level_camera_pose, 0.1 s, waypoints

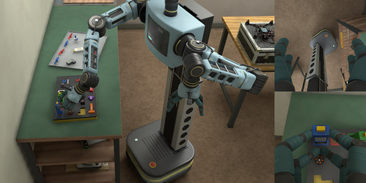R -348 1104 1028, -68 73 -9, -13 0 99, 26, tips 19 -20 131, 19 22 131, -19 7 127, -19 -7 127. L 223 873 813, 0 100 0, -99 0 15, 112, tips 19 66 131, 19 -66 131, -19 -66 131, -19 66 131. Base. Camera 2046, 2 70 72, 100 -3 0
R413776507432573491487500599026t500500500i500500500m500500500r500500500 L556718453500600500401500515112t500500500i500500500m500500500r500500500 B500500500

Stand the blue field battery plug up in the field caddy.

R413777507432573491486500599012t500512497i500481494m500498499r500502499
